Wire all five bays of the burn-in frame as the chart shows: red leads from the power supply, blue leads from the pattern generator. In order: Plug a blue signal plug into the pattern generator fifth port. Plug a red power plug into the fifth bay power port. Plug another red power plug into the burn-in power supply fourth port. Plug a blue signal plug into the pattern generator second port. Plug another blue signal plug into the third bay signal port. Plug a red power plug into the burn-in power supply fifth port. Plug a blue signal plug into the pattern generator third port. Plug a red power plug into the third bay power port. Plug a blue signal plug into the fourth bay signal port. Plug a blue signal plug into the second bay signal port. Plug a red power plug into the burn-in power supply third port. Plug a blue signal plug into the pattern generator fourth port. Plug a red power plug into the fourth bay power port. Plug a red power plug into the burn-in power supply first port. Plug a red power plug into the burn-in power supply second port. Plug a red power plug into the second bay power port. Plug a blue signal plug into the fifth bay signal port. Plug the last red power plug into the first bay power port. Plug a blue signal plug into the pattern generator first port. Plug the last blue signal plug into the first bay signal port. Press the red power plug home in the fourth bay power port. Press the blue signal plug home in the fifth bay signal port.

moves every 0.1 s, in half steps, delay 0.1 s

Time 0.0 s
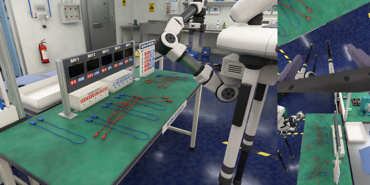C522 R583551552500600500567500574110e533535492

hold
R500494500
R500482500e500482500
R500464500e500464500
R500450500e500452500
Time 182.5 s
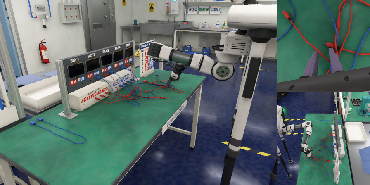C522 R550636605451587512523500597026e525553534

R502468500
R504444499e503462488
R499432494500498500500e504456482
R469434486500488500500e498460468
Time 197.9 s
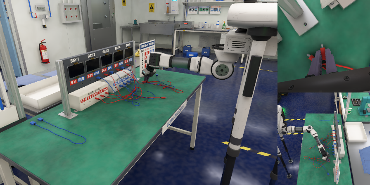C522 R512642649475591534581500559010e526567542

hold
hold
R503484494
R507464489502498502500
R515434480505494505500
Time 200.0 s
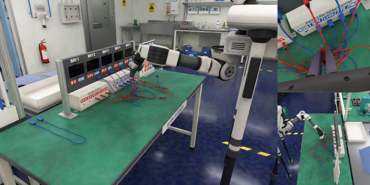C522 R482610582464587534568500573010e523546475

R434500397498490502500e525504429
R436500397498490502500e527504433
R436502397500490500500e526510439
R436504397500490500500e525512443
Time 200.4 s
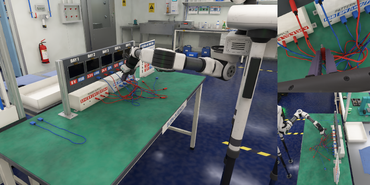C522 R470610562461587532563500578010e528548461

R434510397500492500500e525516447
R436518399500492500500e524516453
R438526400500494500500
R440536402
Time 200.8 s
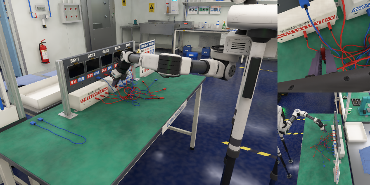C522 R457613542460587530559500581010e533552451

R440540404498498502500e516538466
R441546406e513534473
R441546410500496502500e508536481
R433550425500494500500e496544498
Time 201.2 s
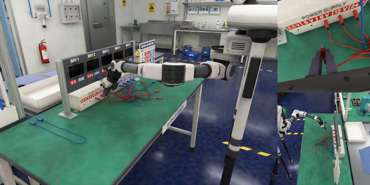C522 R447621525459587529558500581010e535558446

R422548448500492500500e479544522
R415544485500490500500e464534550
R418536510500488502500e456528565
R435528520e462524562
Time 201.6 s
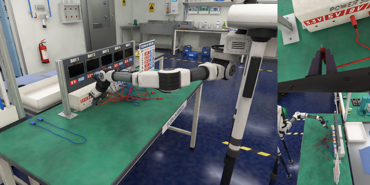C522 R430631518458587527553499585010e529568453

R456518517498494502500
R472518513
R480512512
R489508507
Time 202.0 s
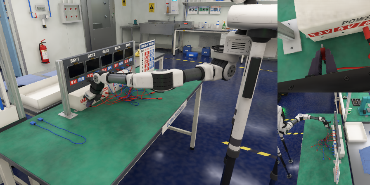C522 R423635520457587525550501586010e525570461

R496502503
hold
hold
hold
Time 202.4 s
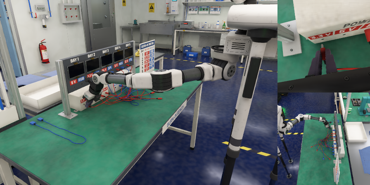C522 R422635521457587525550501586010e525571462

hold
R500500500
hold
hold
hold
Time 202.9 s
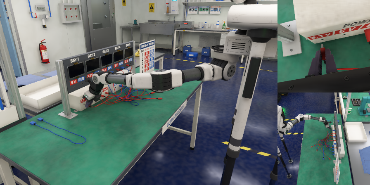C522 R422635521457587525550501586010e525571462

R500502504500500498500
R499502508499502496500
R497500512
R491500509498500498500
R487500508
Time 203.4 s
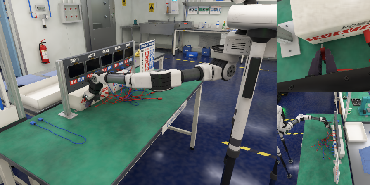C522 R422635522459588525551500586010e524571464

R485500506
R487500508
R487500508
R483500510
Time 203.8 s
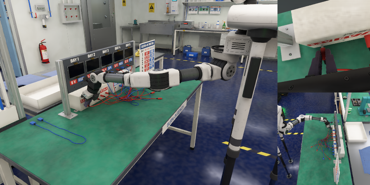C522 R420635523459588524551500586010e522572467

R480502512
R480502512
R482502512
hold
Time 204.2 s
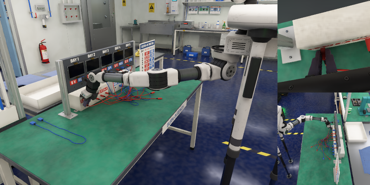C522 R418635524461589523551500586010e521572471

hold
R493502505
R500502502
R500502500
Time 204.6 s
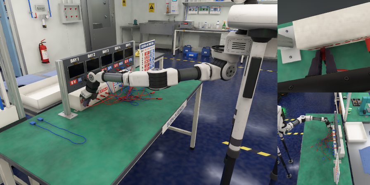C522 R418635524460589523551500586010e522572470

hold
hold
R500502502500500500516
hold
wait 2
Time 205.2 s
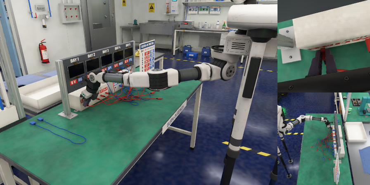C522 R418635524459588524550500586010e522572469

hold
hold
hold
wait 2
R509486493e504484480
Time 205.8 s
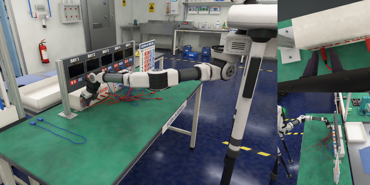C522 R418635525459588524551500586026e522572469

R522470489502502502500e513474463
R538446489503506504500e523462444
R553434495503512504500
R563428512502522502500
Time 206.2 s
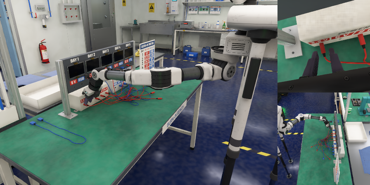C522 R423628523458587526553500585026e524568463

R569432531500534500500
R573436545500540500500
R575440548500542500500e515474478
R576446550500542500500
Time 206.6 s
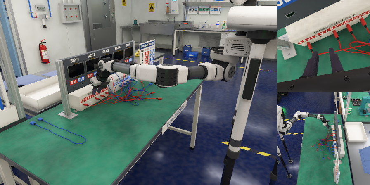C522 R439614530465586536572500569026e530561453

R576452552498542500500
R572464549498542498500
R568472549500542498500
R567482547500542498500e498504502
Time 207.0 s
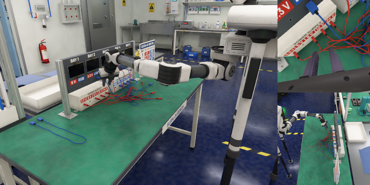C522 R453606539477587544589500546026e531560451

R565488546500542500500e495504505
R565494546500542500500e495508505
R567500547500542500500e493514509
R567500547500540500500e490512513
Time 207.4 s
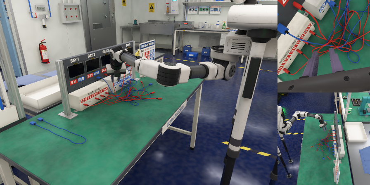C522 R465604548489587549598500522026e531560451

R569500547500540500500e490510515
R567500547500540500500e488512519
R567502547500542498500e485512524
R565502544500542498500e485508526
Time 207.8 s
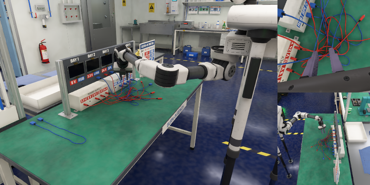C522 R480604558504587550600500490026e528563455

R567506543500542500500
R565510542500540500500
R565516542500540500500
R571528547500540500500e484520532
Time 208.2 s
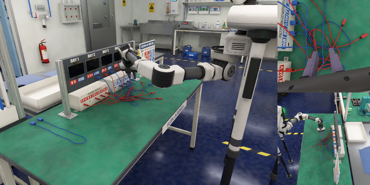C522 R491605565517587547594500466026e526565459

R580540552500538500500e481522538
R584552555500536500500e483528542
R584564555500536500500e482532546
R578570550500536500500
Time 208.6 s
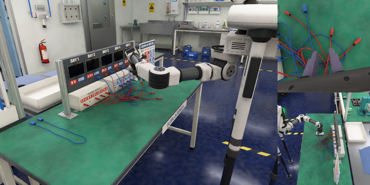C522 R509615577530587540580500440026e522571469

R573570545500534500500
R558562535500530500500
R545560528500528500500e493530537
R530550518500522500500e496522530
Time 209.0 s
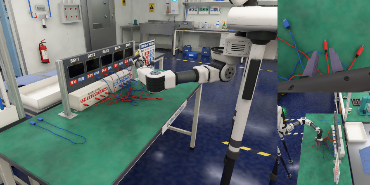C522 R521628585538587533565500424026e520579478

R521538513500516500500
R509522505500508500500
R504508502500504500500
hold
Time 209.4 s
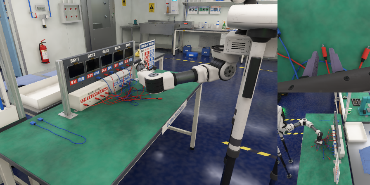C522 R524634586541586529558500419026e519581481

hold
hold
R500512502
R501524504
R503532504
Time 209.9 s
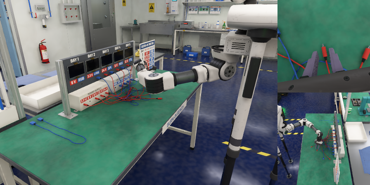C522 R524636587541586529559500419026e519583481

R504528502
R502526500
R502522500
Re498498504
